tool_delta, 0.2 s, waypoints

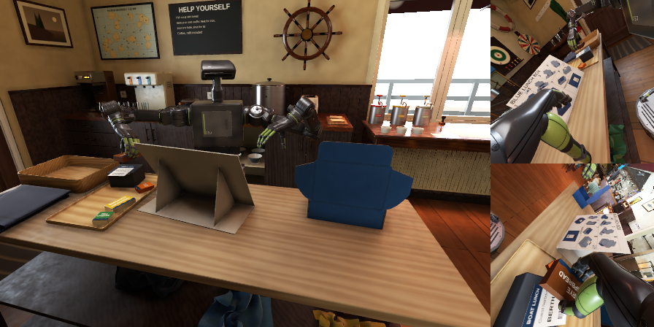R -530 362 1076, -11 96 -24, 91 0 -41, 53, tips 15 10 124, 21 78 126, 4 78 126, -13 78 121, -28 76 109. L 114 328 1062, -20 98 -5, 95 20 24, 96, tips 15 12 123, 21 -106 124, 4 -107 125, -13 -107 121, -28 -104 102. Base. Camera 518, 0 36 93, 100 1 0

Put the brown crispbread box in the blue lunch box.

R536531491499501496485t499512499i500493499m500496499r500498500l500500500 Lt500500500i500500500m500500500r500500500l500500500 B500500500
